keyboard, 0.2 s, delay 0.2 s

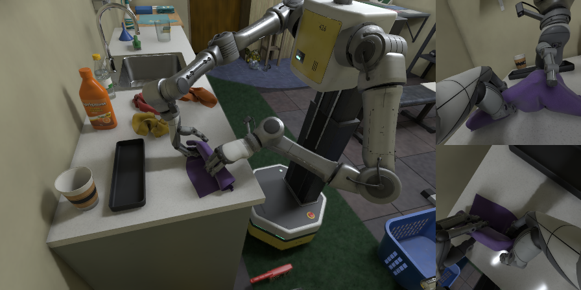R -44 533 599, 86 50 10, -45 83 -33, 33, tips 15 26 134, 25 75 136, 6 75 135, -12 75 131. L -9 554 517, -56 83 0, 65 44 62, 5, tips 16 -34 135, 26 -57 136, 6 -54 135, -12 -54 132. Base. Camera 1505, 2 66 75, 100 -3 0

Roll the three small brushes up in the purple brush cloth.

R> a14 r9 w12 k1 e1 j5 z24 thumb -1 -6 0 index 0 6 0 middle 0 5 0 ring 0 5 0 L> w1 x5
